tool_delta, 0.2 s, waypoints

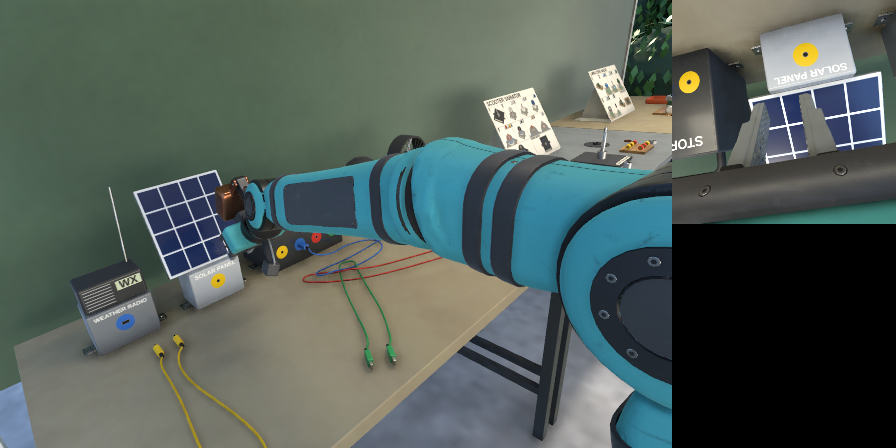R -235 363 758, -50 64 58, -75 1 -66, 30. Camera 500, -4 39 92, 100 9 0

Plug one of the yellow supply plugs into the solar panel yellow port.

R516562497499503499500
